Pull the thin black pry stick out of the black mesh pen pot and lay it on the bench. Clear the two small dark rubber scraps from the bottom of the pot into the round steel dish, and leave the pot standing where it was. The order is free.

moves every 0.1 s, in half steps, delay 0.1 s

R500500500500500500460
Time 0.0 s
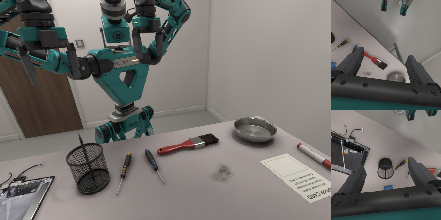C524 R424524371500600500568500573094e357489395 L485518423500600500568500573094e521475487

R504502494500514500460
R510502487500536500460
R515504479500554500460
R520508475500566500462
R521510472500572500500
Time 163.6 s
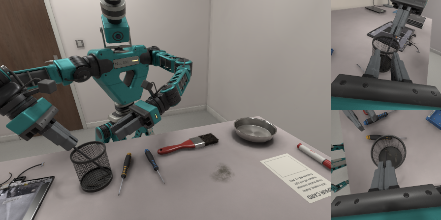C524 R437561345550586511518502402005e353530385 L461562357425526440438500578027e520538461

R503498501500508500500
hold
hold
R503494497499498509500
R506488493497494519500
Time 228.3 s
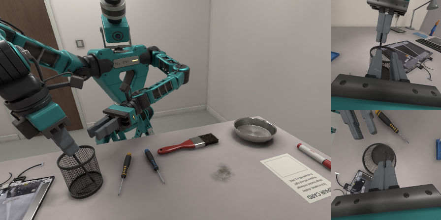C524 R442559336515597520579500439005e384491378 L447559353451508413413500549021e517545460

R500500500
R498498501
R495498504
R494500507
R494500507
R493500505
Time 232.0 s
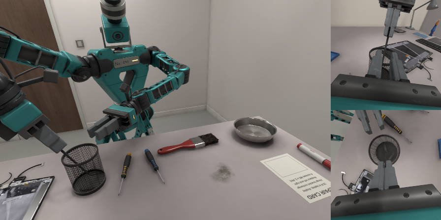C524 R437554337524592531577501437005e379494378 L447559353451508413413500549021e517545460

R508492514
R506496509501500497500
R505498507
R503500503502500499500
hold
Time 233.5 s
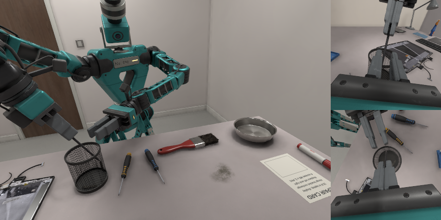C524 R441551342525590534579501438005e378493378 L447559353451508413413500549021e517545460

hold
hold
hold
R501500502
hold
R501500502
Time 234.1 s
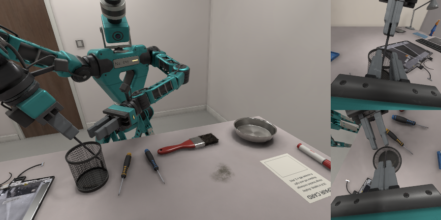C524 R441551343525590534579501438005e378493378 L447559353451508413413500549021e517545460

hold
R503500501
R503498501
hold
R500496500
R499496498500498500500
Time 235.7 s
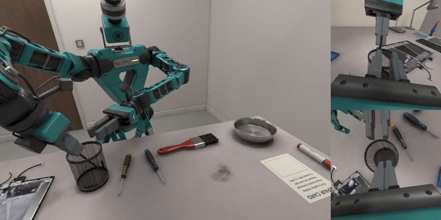C524 R443561338515588545594501466005e392499372 L447559353451508413413500549021e517545460

hold
R500500500
L500502500
L499508496500498500500
L498514494500496500500
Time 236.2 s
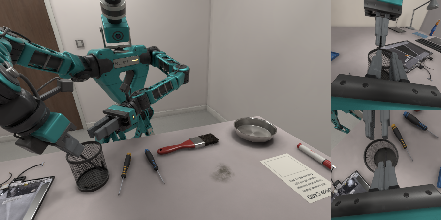C524 R443561338515588545594502466005e392499372 L447560353451508413413500549021e516545460

L498516494
L499512496502498499500
R504500500500494500500
R509500501500488500500 L498504501
R511502500500486500500 L500504500500500500500
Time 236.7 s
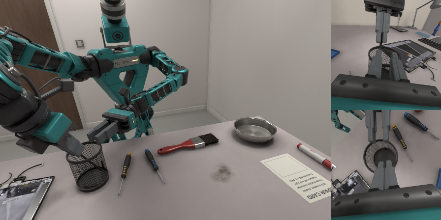C524 R444561338513588545595501470005e394499372 L447562352453509412412500547021e515547460

R508502499500486500500
hold
hold
hold
R501500504 L500504500
R503500507
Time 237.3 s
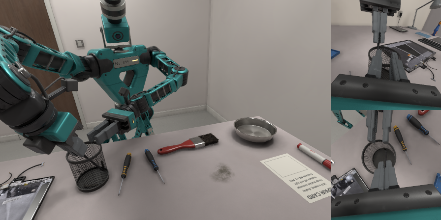C524 R445561338510588546597501476005e397499371 L447562352453509412412500547021e515547460

R502500506
hold
R501498502503498501500
R499498503
R497496503502500499500
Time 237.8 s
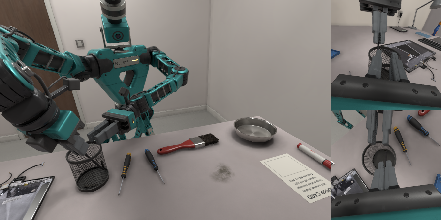C524 R446561339509589546597502477005e397499372 L447562352453508412412500547021e515547460

R495496504
R497496503
R497496503
R497496503
R497496503
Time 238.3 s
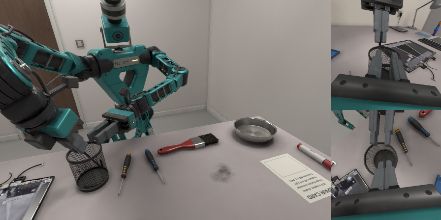C524 R445560340509589546597502477005e395498372 L447562352453508412412500547021e515547460

R497496503
R494498502502502499500
R493500503502514499500
R489504504503526501500
R485506506503532501500
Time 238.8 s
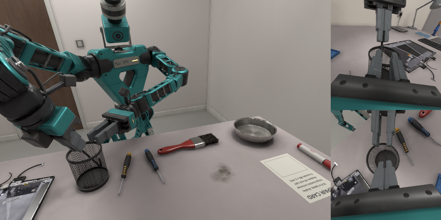C524 R443559341513588545595502469005e390498373 L447562352453508412412500547021e515547460

R485508506502534499500
R488508507502532499500
R491506506502526499500
R495504504500516500500
hold
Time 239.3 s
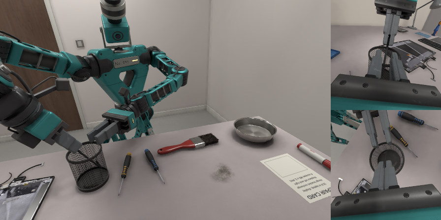C524 R440561342525588540583502444005e379498376 L447562352453509412412500547021e515547460

R500500500502500499500
hold
hold
R500500500
R499500498
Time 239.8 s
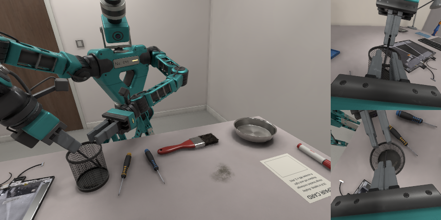C524 R440561342525588540582502443005e379498376 L447562352453509412412500547021e515547460

hold
R499500496
hold
R499498498498500501500
R499494498494500502500
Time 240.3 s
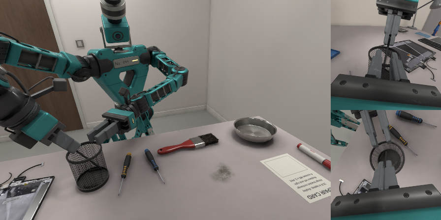C524 R440561342525588540582502443005e379498376 L447562352453509412412500547021e515547460

R499490496493500505500
R500492496
hold
R500500500
hold
R500500500498500501500
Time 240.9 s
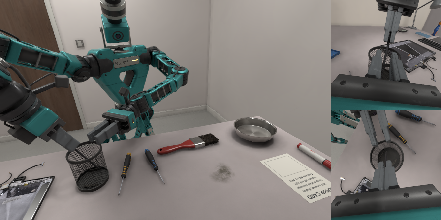C524 R439559341524590537582502443005e380497376 L447562352453509412412500547021e515547460

R506494498493500505500
R512490493486502508500
R515490490479502513500
R515492490474500517500
R517494489473500518500
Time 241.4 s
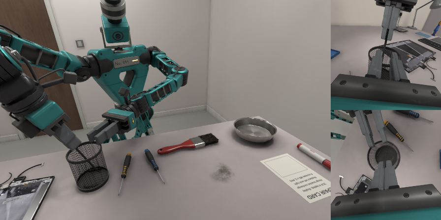C524 R442557340515596523582501443005e383491378 L447562352453509412412500547021e515547460

R517496489474500515500
R517500493476500514500
R515504500477500513500
R512508502487500510500
R506510504495500504500
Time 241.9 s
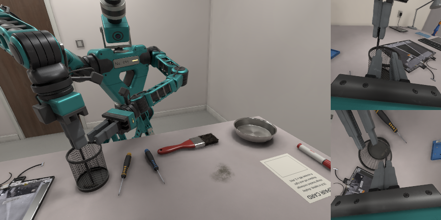C524 R447557339502600502582500443005e390484381 L447562352453508412412500547021e515547460

R503508503502500499500e499508496
R504502505505500496500e493516492
R500500504507500495500e488514492
R496500506509500494500e487510494
R492500507509500494500
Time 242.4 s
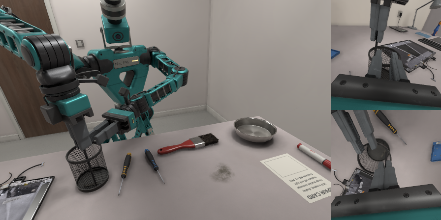C524 R447558340504600505582500443005e387486380 L447562352453509412412500547021e515547460

R490500506507500497500
R487500505507500497500
R486502503509500494500
R486502503507500495500
R491500504504500499500
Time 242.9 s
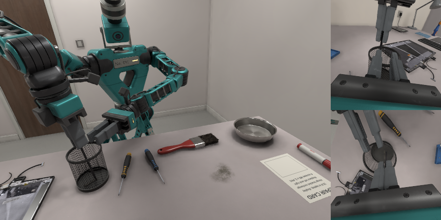C524 R444559341509599513582500443005e383489380 L447562352453508412412500547021e515547460

R496494501502500499500
R497490497500500500500
R491492493493498505500
R485496491487496510500
R485500491485496510500
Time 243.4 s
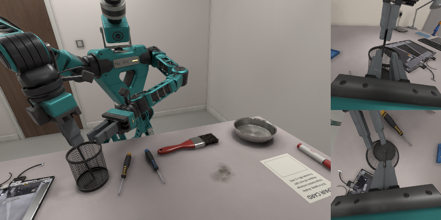C524 R442557341507599511582500443005e382487381 L447562352453508412412500547021e515547460

R490500491482496509500
R495500493
hold
hold
hold
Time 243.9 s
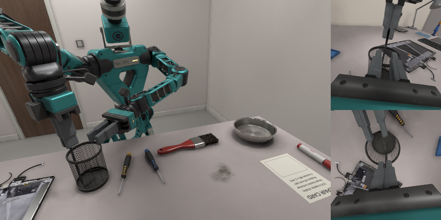C524 R440557339501600501584500445005e382486382 L447562352453508412412500547021e515547460

R501502502499500503500 L501496502
R501502502497500503500 L504488505
R500500500494500502500 L510476515500502500500
L519470525
R499500498498500501500 L532464541500504500500
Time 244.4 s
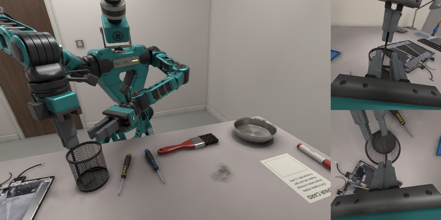C524 R440557339500600499584499445005e382485383 L449558355452509413412500548021e520542461

R498502494 L542460556
R497500493 L546462561500504500500
R496500491 L542468556
R495500487 L536476546
R492500486 L528484536500502500500
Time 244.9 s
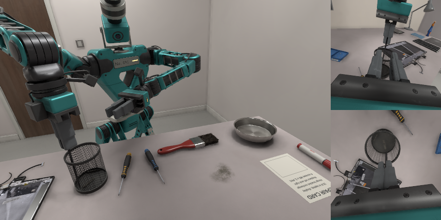C524 R439557337499600498584500445005e383485382 L459549369450509414414500550021e535532473

R492500486 L515492520
R494500485
R494502485
R494502485
R493500488
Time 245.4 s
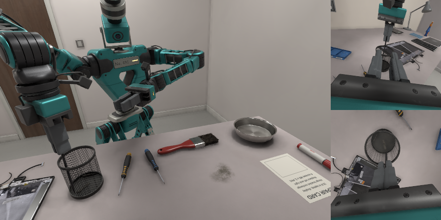C524 R437557333499600498584500445005e383486381 L462548373449509414414500551021e538531475

R494498491
R497500493
R498500494
hold
R499500498502500499500
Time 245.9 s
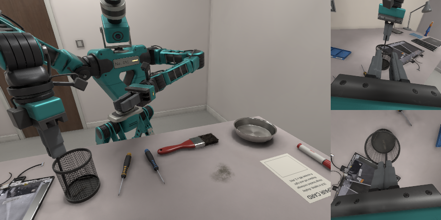C524 R436557331499600498584500445005e383487381 L462548373449509414414500551021e538531475

R500500500504500499500
R501500502506500498500
hold
hold
R497504497501502497500
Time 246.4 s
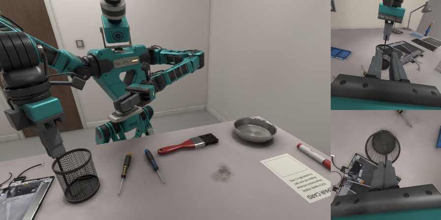C524 R436557331501600501584500445005e383488380 L462548373449509414414500551021e538531475

R496506495503506497500
R495506493504504499500
R496506495506500498500
R497504497510500494500
R497502497513500490500
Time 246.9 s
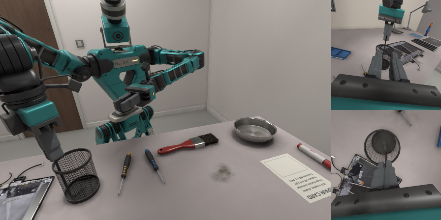C524 R435558330503600506582500443005e382490379 L462548373449509414414500551021e538531475

R499500496513500490500
R497500497516500491500
R497502497516500491500
R498504494513500490500
R497504497513500490500
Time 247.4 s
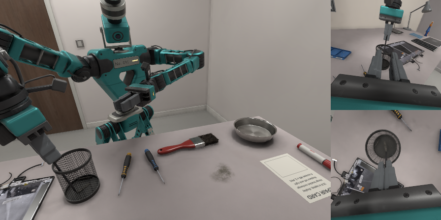C524 R434559329512597520582501443005e383495376 L462548373449509414414500551021e538531475

R497504499513500490500
R501504502510500494500
R503502507506500498500
R505496507502500499500
R502494506502502499500
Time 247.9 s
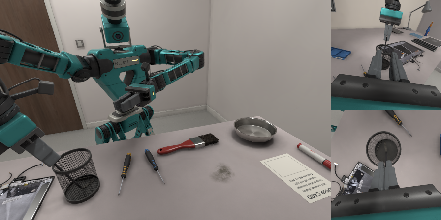C524 R434560330518594528583501444005e383498375 L462548373449509414414500551021e538531475

R501490504504504499500
R501488502504504499500
R501486504503502497500
R503484507505502496500
R509480516507502495500
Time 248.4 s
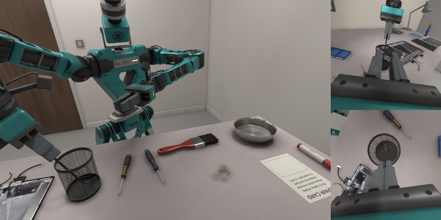C524 R435556331521593531581501441005e383497375 L462548373449509414414500551021e538531475

R516478524509502494500
R513482523507502497500
R507492512504502499500
R506496509
R505498507502500499500
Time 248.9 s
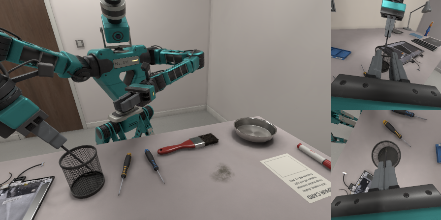C524 R437552335524591535580502440005e381496376 L462548373449509414414500551021e538531475

R503500503502500499500
hold
hold
hold
R501500502
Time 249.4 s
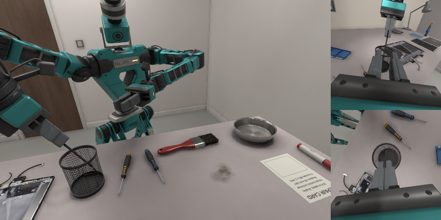C524 R438552336525590536580502440005e381496376 L462548373449509414414500551021e538531475

R502500506500502500500
R505500507
R506500509500502500500
R506500510
R504500511
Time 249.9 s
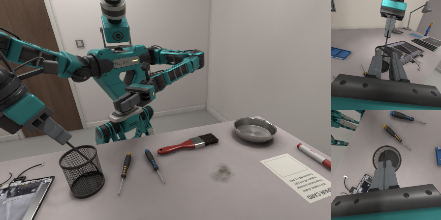C524 R439551338525590535579502439005e380496377 L462548373449509414414500551021e538531475

R503502507
hold
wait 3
R503502501
R503500501
hold
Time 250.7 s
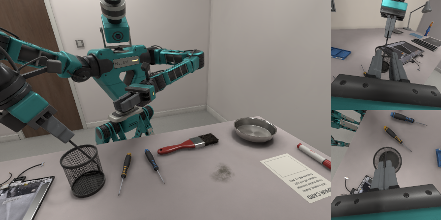C524 R440551339525590535579502439005e380495377 L462548373449509414414500551021e538531475

hold
R501500502
R501498502
R500496500
R499494498
R497490493
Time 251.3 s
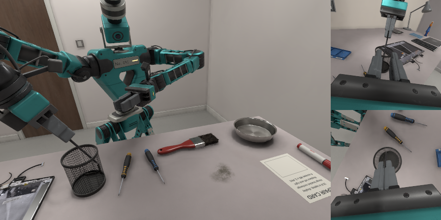C524 R440551339525590535579502439005e380495377 L462548373449509414414500551021e538531475

R494486490
R493490494
R497496497
hold
hold
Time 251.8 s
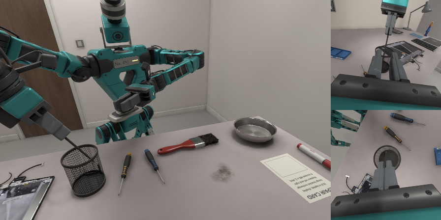C524 R439549338525590535579502439005e380495377 L462548373449509414414500551021e538531475

R501472502496500501500
R503442501493498505500
R507418508489494509500
R516412517485492510500
R530434542481492512500
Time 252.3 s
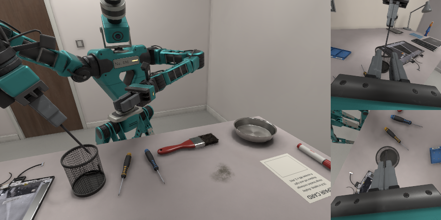C524 R440535339520593530581501441005e383487381 L462548373449509414414500551021e538531475

R543466564479494513500
R553494578481496512500
R555510583487496510500
R555518588491496506500e506488510
R553522584496498501500e507504495
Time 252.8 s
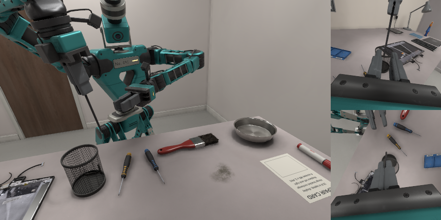C524 R453530358508599514584501445005e385477388 L462548373449509414414500551021e538531475

R543520569e509508490
R532516554e510502494
R524512538e509500496
R515510526e507504495
R507506512500500500500e503504497
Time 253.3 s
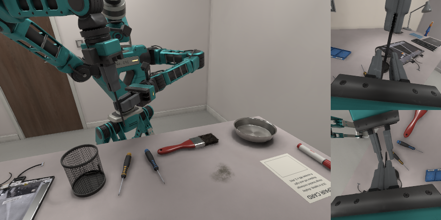C524 R463534374508599513584500446005e387478386 L462548373449509414414500551021e538531475

hold
hold
L500500500500500500495
hold
hold
L500500500500500500495
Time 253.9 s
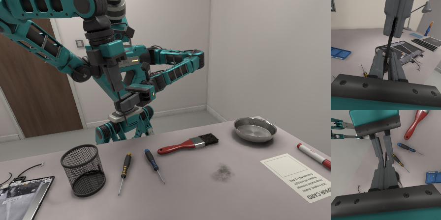C524 R463535375508599513584501446005e388478386 L462548373449509414414500551016e538531475

hold
L500500500500500500497
hold
L500500500500500500497
hold
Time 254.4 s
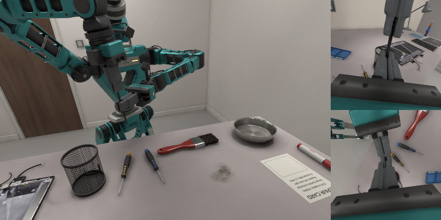C524 R463535375508599513584500445005e388478386 L462548373449509414414500551005e538531475

hold
L500500500500500500505
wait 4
R500500500500500500519
hold
hold
hold
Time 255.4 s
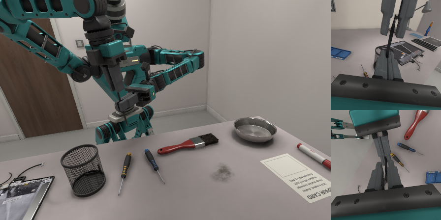C524 R463535375508599513584501446023e388478386 L462548373449509414414500551005e538531475

hold
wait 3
R494502491
R485506474
R479510463500510500500
R477514464501522502500
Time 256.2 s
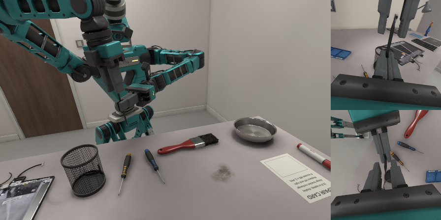C524 R461536371508599513583501445024e386480385 L462548373449509414414500551005e538531475

R481514469501530504500
R482514473502534506500
R483514474502536506500
R486514476501536504500
R487516479501536504500
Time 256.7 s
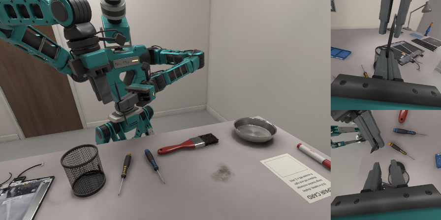C524 R456540363508599512562505422024e383481385 L462548373449509414414500551005e538531475

R488516481501536504500
R490514480501536504500
R489516483502536506500
R490516485502534506500
R491516484501534504500
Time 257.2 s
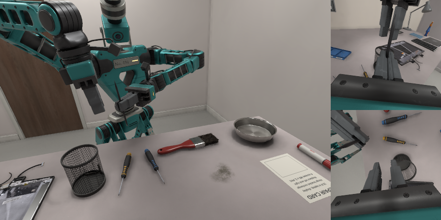C524 R453544358508599512532508406024e383481385 L462548373449509414414500551005e538531475

R492518486501536504500
R492518486501536504500
R492518486501534504500
R493520488503534503500
R493520488503536503500
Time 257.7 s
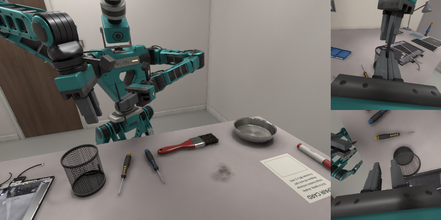C524 R450549354509599511498511401024e384480386 L462548373449509414414500551005e538531475

R493522488502536506500
R494522490502534506500
R494524491501534504500e502504495
R494526491501536504500e496514491
R494528491501536504500e498514490
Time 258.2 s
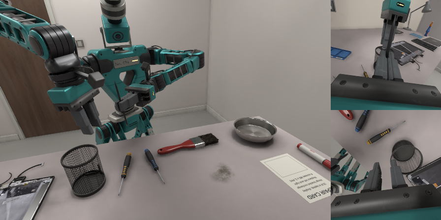C524 R449555351508599510464513408024e385481384 L462548373449509414414500551005e538531475

R497528493501532504500
R496530495501528504500
R497528497501522504500
R499526498501512502500
R500518500
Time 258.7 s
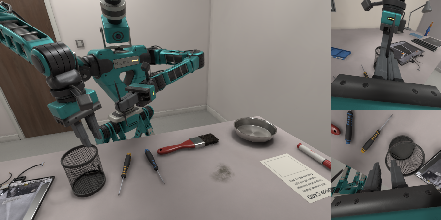C524 R448563349507599510440512421024e387482383 L462548373449509414414500551005e538531475

hold
hold
R500500500
hold
R500504500
R501510502
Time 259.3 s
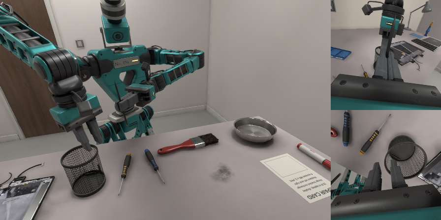C524 R448565349507599510440512421024e387483383 L462548373449509414414500551005e538531475

R501518502500498500500
R500526500
R500532500
R501538502
R501538502
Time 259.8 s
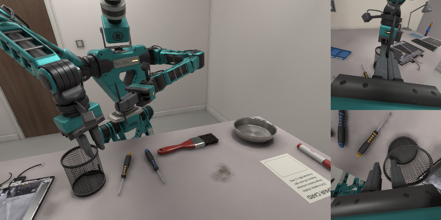C524 R448573350507599510441512420024e389485380 L462548373449509414414500551005e538531475

R501536502
R501532502
R501528502
R500520500
R500514500
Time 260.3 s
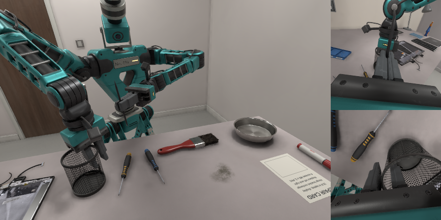C524 R448581350507599510441512420024e391488378 L462548373449509414414500551005e538531475

R500510500
R500506500
R502504499
hold
hold
